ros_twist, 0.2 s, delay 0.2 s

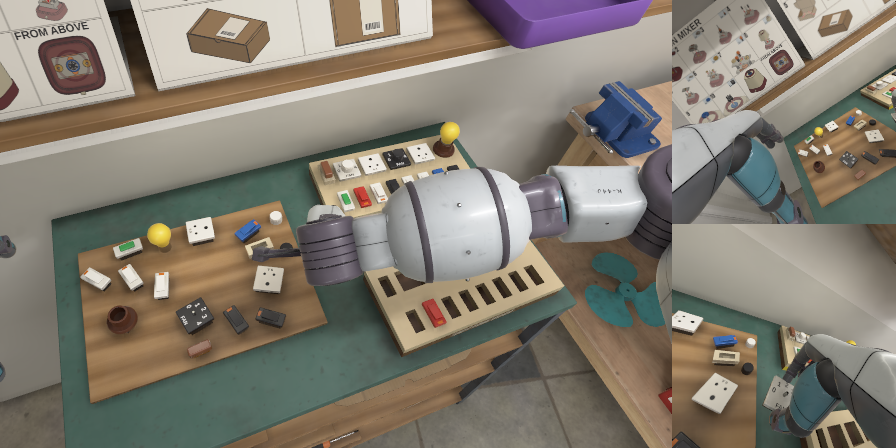R 723 -74 110, 1 0 -100, 89 -45 1, 31, tips 21 22 153, 22 91 155, 9 56 78. L 610 330 411, 0 -1 -100, -100 0 0, 119, tips 22 14 152, 30 -130 154, 6 -130 154. Base. Camera 311 92 862, 52 -24 -82, -35 -94 5

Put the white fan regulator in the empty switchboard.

right_twist: {linear: {x: -0.104, y: -0.246, z: -0.011}, angular: {x: -0.01, y: 0.00, z: 0.73}}
right_gripper: {position: 0.016}
right_thumb: {thumb_x: -0.001, thumb_y: 0.024, thumb_z: -0.005}
right_index: {index_x: 0.005, index_y: -0.031, index_z: -0.007}
right_middle: {middle_x: 0.000, middle_y: 0.000, middle_z: 0.000}
left_twist: {linear: {x: 0.000, y: 0.000, z: 0.000}, angular: {x: 0.00, y: 0.00, z: 0.00}}
left_gripper: {position: 0.119}
left_thumb: {thumb_x: 0.000, thumb_y: 0.000, thumb_z: 0.000}
left_index: {index_x: 0.000, index_y: 0.000, index_z: 0.000}
left_middle: {middle_x: 0.000, middle_y: 0.000, middle_z: 0.000}
cmd_vel: {linear: {x: 0.000, y: 0.000}, angular: {z: 0.00}}
